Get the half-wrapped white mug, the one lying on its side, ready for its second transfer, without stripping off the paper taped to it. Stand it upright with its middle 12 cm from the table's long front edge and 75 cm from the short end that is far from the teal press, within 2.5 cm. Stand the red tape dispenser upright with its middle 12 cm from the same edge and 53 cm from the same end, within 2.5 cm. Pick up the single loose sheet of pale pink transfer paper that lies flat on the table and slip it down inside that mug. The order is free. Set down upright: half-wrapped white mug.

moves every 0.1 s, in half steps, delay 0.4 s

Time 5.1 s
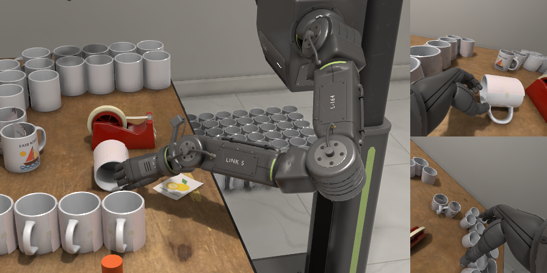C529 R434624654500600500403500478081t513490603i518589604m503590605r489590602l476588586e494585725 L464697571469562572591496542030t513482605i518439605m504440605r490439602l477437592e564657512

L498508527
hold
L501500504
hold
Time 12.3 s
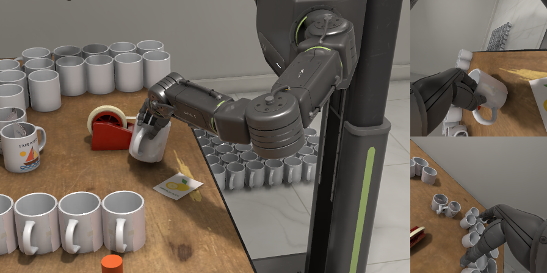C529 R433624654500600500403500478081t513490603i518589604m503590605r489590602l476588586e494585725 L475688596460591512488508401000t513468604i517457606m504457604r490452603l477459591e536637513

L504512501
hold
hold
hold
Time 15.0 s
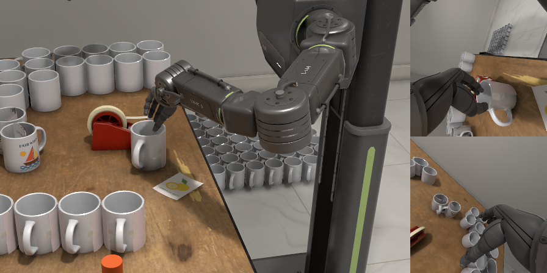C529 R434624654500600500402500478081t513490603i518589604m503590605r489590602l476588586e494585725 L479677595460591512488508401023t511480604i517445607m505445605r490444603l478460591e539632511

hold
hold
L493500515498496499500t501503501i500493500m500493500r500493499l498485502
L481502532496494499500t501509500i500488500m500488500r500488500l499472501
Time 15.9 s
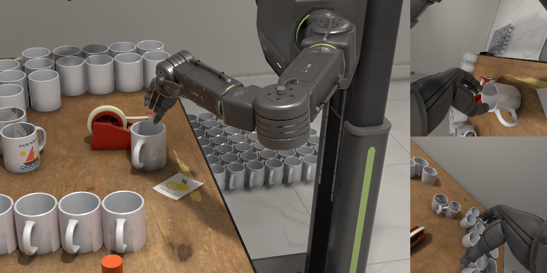C529 R434624654500600500402500478081t513490603i518589604m503590605r489590602l476588586e494585725 L477675598461591510490507401037t512486604i517436605m504436605r490435602l476441593e534631514

L442508592493482496500t500502500l500496498e414498587
L455506573494484498500e436502573
L468504553496488499500e456500555
L482502530l500498499
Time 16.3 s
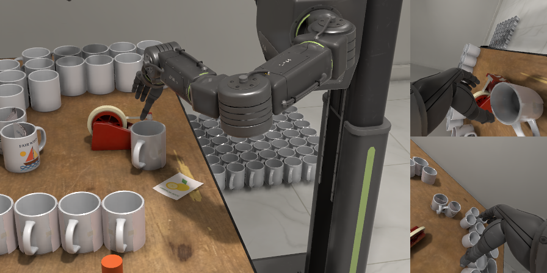C529 R433624654500600500402500478081t513490603i518589604m503590605r489590602l476588586e494585725 L467677613464593503501503400073t513503604i518418605m504418606r490419602l476420590e516630527

hold
hold
hold
L500514500
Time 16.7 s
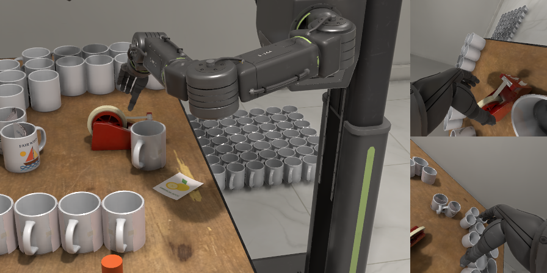C529 R433624654500600500402500478081t513490603i518589604m503590605r489590602l476588586e494585726 L459678625466594496510500400075t513504604i518417605m504417606r490417602l477419589e507630537

L498530499
L496552501
L496566501
L496570501
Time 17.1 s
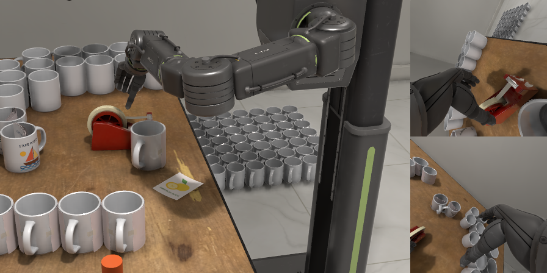C529 R434624654500600500402500478081t513490603i518589604m503590605r489590602l476588586e494585726 L458679626466594496510500401075t513504604i518417605m504417606r490417602l477418589e506630538

L496568499
L496560499
L498548499
L498538499
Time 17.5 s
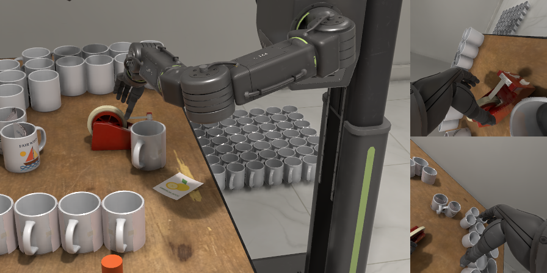C529 R433624654500600500402500478081t513490603i518589604m503590605r489590602l476588586e494585726 L457689626466594496510500401075t513504604i518417605m504417606r490417602l477418589e506636539

L500530500
L501518498
L503508499
hold
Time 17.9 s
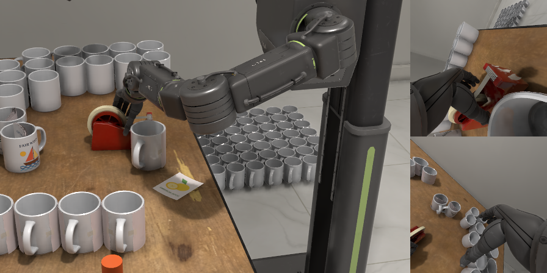C529 R434624654500600500403500478081t513490603i518589604m503590605r489590602l476588586e494585726 L456698626466594496510500401075t513504604i518417605m504417606r490417602l477418589e507641541

hold
hold
Lt500495500i500505500m500504500r500506500l500505502
hold
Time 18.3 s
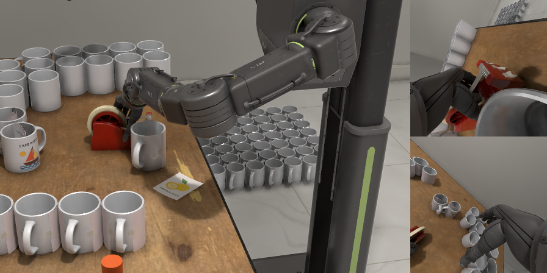C529 R434624654500600500402500478081t513490603i518589604m503590605r489590602l476588586e494585726 L456700626466594496510500401075t513504604i518417605m504417606r490417602l477418589e507642541

Lt500495500m500504500r500506500l500505502
Lt500495500i500504500m500505500r500506500l500505501
Lt500495500i500504500m500505500r500506500l499505500
Lt500495500i500504500m500505500r500506500l499503500
Lt500495500i500504500m500505500r500505500l499499499
Lt500496500i500504500m500505500r500505500l500494498
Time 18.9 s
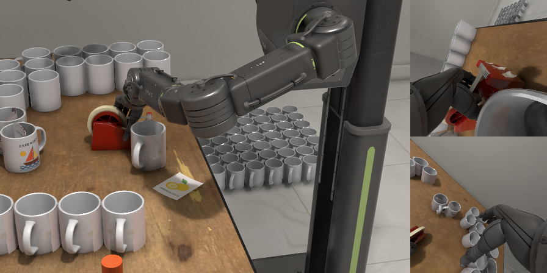C529 R434624654500600500402500478081t513490603i518589604m503590605r489590602l476588586e494585726 L456700626466594496510500401065t513499605i517422605m504421606r490423602l477425592e507642541

Lt500496500i500504500m500505500r500505500
Lt500501500i500504500m500505500r499500500
Li500505500m500505500
Lt500498500i501500500m499500500l499497499
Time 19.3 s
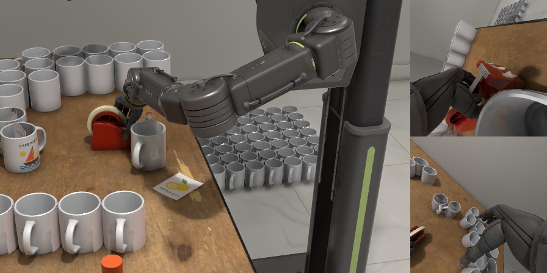C529 R434624654500600500402500478081t513490603i518589604m503590605r489590602l476588586e494585726 L456700626466594496510500401054t513494605i517427605m504427606r490430602l477430593e507642541

Lt500485499i500506499m500503499r500502500
Lt501472495i500512498m500506498r501503500l499499500
Lt502465492i499518497m500510497r501505500
hold
Lt502466492i499520497m500513498
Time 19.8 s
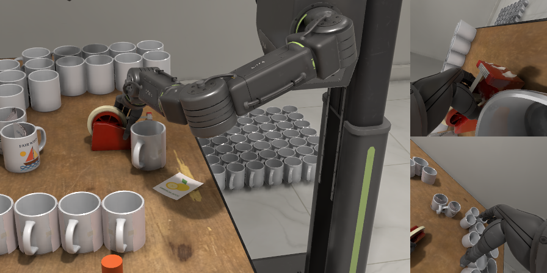C529 R433624654500600500402500478081t513490603i518589604m503590605r489590602l476588586e494585726 L456700626466594496510500401051t513494605i518431606m503431606r489431602l478427592e507642541

hold
Lr500505499
hold
hold
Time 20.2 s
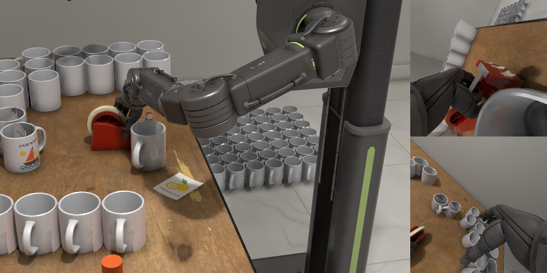C529 R433624654500600500403500478081t513490603i518589604m503590605r489590602l476588586e494585726 L456700626466594496510500401047t513491605i517431605m503431605r489431602l477426592e507642541

hold
hold
hold
hold
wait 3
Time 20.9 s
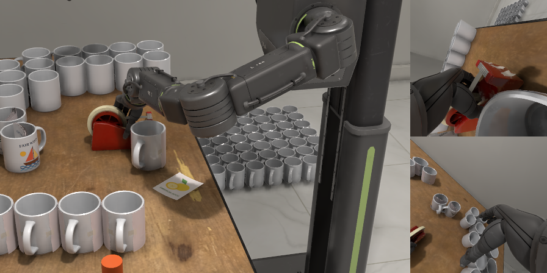C529 R433624654500600500402500478081t513490603i518589604m503590605r489590602l476588586e494585726 L456700626466594496510500401047t513491605i517431605m503431606r489431602l477426592e507642541

L503488497
L503470497
L503452497e496468494
L503438499
L504440501t499466491r500504500
L506458502
hold
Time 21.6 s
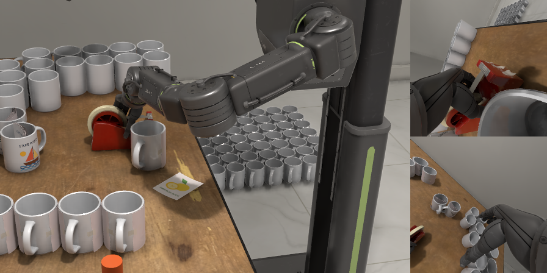C529 R433624654500600500403500478081t513490603i518589604m503590605r489590602l476588586e494585726 L456698626466594496510500401047t515491605i517431605m503432606r489432602l477426592e507641541

L503490499t498466491
hold
hold
hold
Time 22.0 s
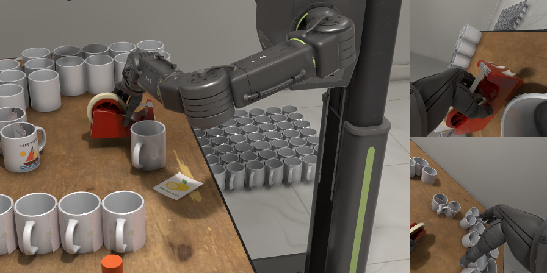C529 R433624654500600500402500478081t513490603i518589604m503590605r489590602l476588586e494585726 L456691626466594496510500401047t515491605i517431605m503432606r489432602l477426592e506636540

L510492516500504500500
L516492535500510500500t497466491m501512497
L525492563500520500500
L533492585500528500500
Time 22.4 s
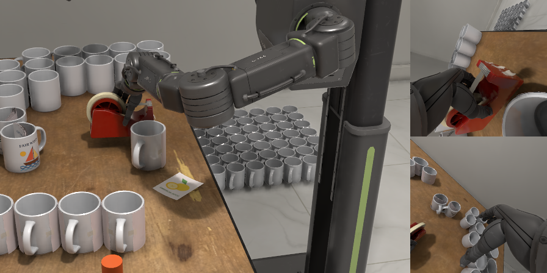C529 R433624654500600500402500478081t513490603i518589604m503590605r489590602l476588586e494585726 L456691626466594496510500401047t515491605i517431605m503432606r489432602l477426592e506636540

L541492604500536500500
L544494614502538501500
L543506607502536501500
L536520590502530501500
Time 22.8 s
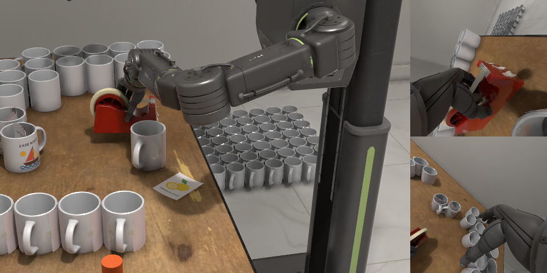C529 R433624654500600500402500478081t513490603i518589604m503590605r489590602l476588586e494585726 L459691634466594499501500400047t513491605i517432605m504432606r489432602l477426592e503637545

L526534555500520500500e487520551
L515538526
L507534504
L505524497
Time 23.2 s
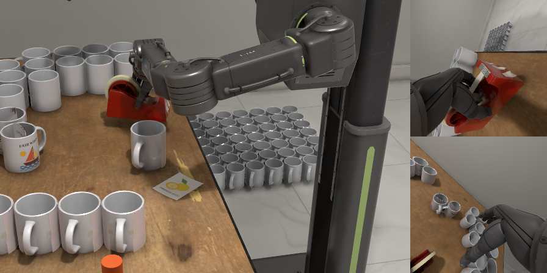C529 R433624655500600500402500478081t513490603i518589604m503590605r489590602l476588586e494585726 L465692653467594507480500402047t513491605i517432605m504432606r489432602l477426592e498640559

L505512497
hold
hold
hold
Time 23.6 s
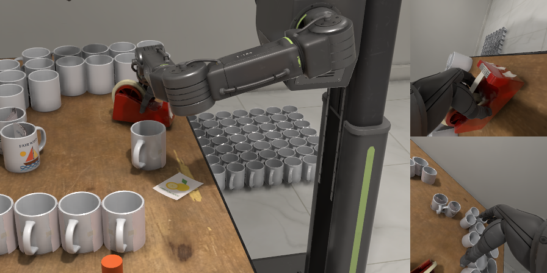C529 R433624654500600500403500478081t513490603i518589604m503590605r489590602l476588586e494585725 L466699656467594508476500403047t513491605i517432606m504432606r489432602l477426592e497642562

hold
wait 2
L503494497
hold
hold
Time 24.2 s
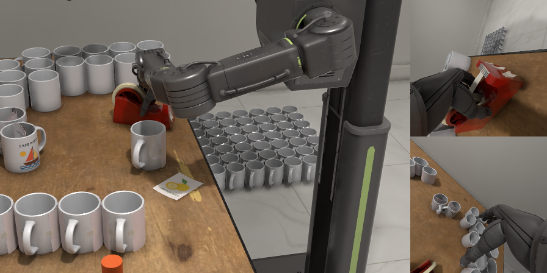C529 R433624654500600500402500478081t513490603i518589604m503590605r489590602l476588586e494585726 L466700657467594508476500403047t512491605i517432605m504432606r489431602l477426592e497644562

L503498497t499482498i500510499m500506499r500503500
Lt499500500i500501500m500501500r500501500
Lt500501500i500499500m500499500r500499500l500499500
Lt500501500i500498500m500498500r500498500l500498499
Lt500501500i500498500m500498500r500497500l500497499
Lt500502500i500498500m500497500r500497500l500497499
Lt500507500i500492500m500493500r500492500l500494498
L503500499t500511499i500487499m500488499r500489500l500491496
Li500489499m500491499r501490500
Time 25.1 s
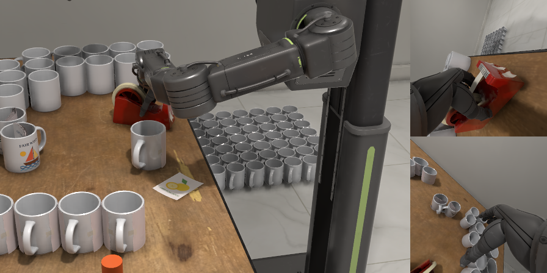C529 R434624654500600500403500478081t513490603i518589604m503590605r489590602l476588586e494585726 L466700656467594508476500403052t512494605i517429606m504429606r489429602l477426592e498644562

Lt500505500i500496500r501495500l499494497
hold
Ll499498499
Ll499499500
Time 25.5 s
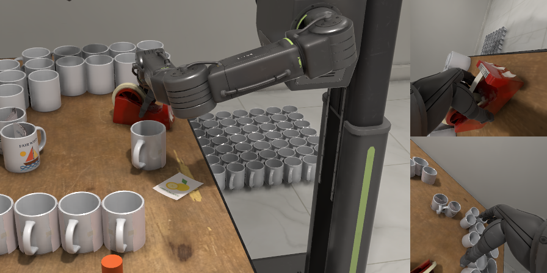C529 R433624654500600500403500478081t513490603i518589604m503590605r489590602l476588586e494585726 L466700656467594508476500403072t512503604i517417605m503419605r489419602l477418589e498644562

hold
hold
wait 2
Ll500501500
hold
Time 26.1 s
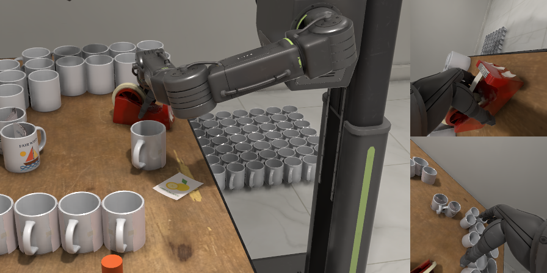C529 R433624654500600500402500478081t513490603i518589604m503590605r489590602l476588586e494585726 L466700656467594508476500403074t512504605i517418606m503418605r490417602l476417588e498644562

hold
L504482499l501501501
L505462497
L507434498
L509414497l500499500
L509404497e493444489
L509402497
L509418497
